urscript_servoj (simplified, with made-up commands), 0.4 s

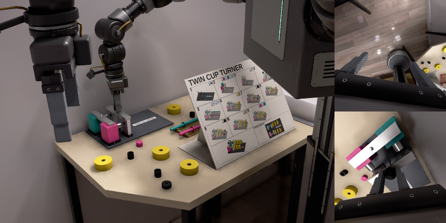R joints 86 49 -117 84 -60 0 -63, 520 -441 108, 0 0 -100, 14 -99 0, 28. L joints 131 31 -130 89 -75 34 140, 561 332 439, 0 0 -100, 0 -100 0, 110. Torso joints 855. Camera 466 846 668, -9 -90 -42, -99 12 -4
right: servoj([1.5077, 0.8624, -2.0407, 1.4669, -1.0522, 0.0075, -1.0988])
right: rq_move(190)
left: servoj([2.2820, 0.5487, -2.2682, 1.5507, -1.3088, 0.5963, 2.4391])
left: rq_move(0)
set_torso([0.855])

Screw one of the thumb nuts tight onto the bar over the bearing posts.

right: servoj([1.4346, 0.8807, -1.8942, 1.4456, -1.1379, -0.0346, -0.1654])
right: rq_move(255)
left: servoj([2.2843, 0.5467, -2.2690, 1.5469, -1.3114, 0.6001, 2.4359])
set_torso([0.853])
